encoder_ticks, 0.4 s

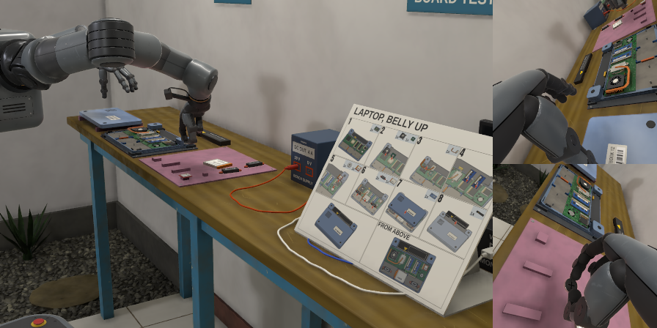R joints 47 103 -56 123 121 -47 -42, 468 -294 67, -3 -4 -100, 42 90 -5, 4, tips 17 30 108, 25 58 109, 6 44 66, -13 41 59. L joints 30 70 -14 91 115 -71 -53, 590 319 124, 11 -24 -97, -38 89 -26, 96, tips 17 13 122, 29 -106 123, 6 -107 125, -18 -107 121. Torso joints 568. Base. Camera -518 -1682 490, 63 73 -27, 76 -65 0
2586,3216,1411,3451,3421,1517,1568,4,17,30,108,25,58,109,6,44,66,-13,41,59,2390,2850,1884,3086,3360,1236,1444,96,17,13,122,29,-106,123,6,-107,125,-18,-107,121,568,0,0,2048

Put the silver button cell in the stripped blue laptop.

2648,3062,1386,3503,3185,1504,1854,0,18,35,106,25,54,107,6,44,65,-13,41,59,2390,2850,1884,3085,3360,1236,1444,96,17,13,122,29,-106,123,6,-107,125,-18,-107,121,568,0,0,2048
